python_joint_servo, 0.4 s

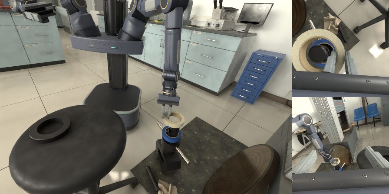R joints 23 27 -7 132 81 73 26, 392 -129 868, 44 90 -7, 87 -44 -21, 110. L joints 23 75 -24 90 126 20 26, 460 396 440, 36 -1 -93, -4 -100 0, 19. Torso joints 366. Camera 1002 274 900, -84 1 -54, -4 100 8
right.servo_j([0.408, 0.467, -0.122, 2.296, 1.421, 1.277, 0.446])
right.gripper.move(0.110)
left.servo_j([0.408, 1.303, -0.425, 1.565, 2.194, 0.342, 0.456])
left.gripper.move(0.019)
torso.move(0.366)

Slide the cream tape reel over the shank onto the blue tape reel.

left.servo_j([0.463, 1.359, -0.418, 1.495, 2.169, 0.348, 0.465])
left.gripper.move(0.000)
